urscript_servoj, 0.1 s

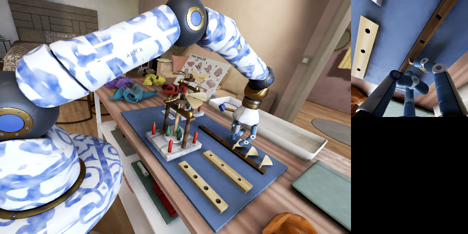R joints 0 55 -11 62 10 64 -13, 658 -60 67, 0 0 -100, 100 4 0, 28, tips 0 28 103, 17 9 147, -17 9 147. Torso joints 527. Base. Camera 129 -324 408, 54 70 -47, 82 -55 14
servoj([0.0062, 0.9662, -0.1865, 1.0755, 0.1718, 1.1179, -0.2286])
rq_move(204)
set_thumb([0.000, 0.028, 0.103])
set_index([0.017, 0.009, 0.147])
set_middle([-0.017, 0.009, 0.147])
set_torso([0.527])
set_base([0.000, 0.000, 0.0000])

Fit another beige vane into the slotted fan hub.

servoj([0.0067, 0.9887, -0.1828, 1.0828, 0.1739, 1.0879, -0.2292])
set_thumb([0.000, 0.029, 0.102])
